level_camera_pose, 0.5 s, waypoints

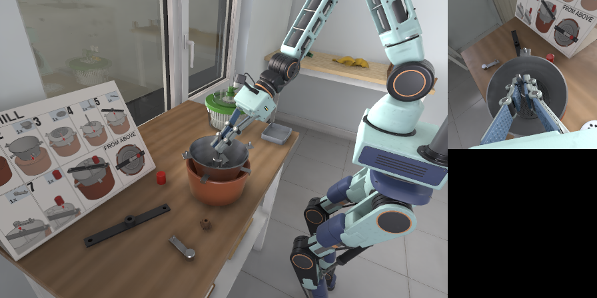R 20 386 617, -59 69 -42, -58 1 82, 8. Base. Camera 547, 4 55 84, 100 -8 0
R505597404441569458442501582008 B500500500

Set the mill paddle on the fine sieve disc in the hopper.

R505597404441569458442501582000
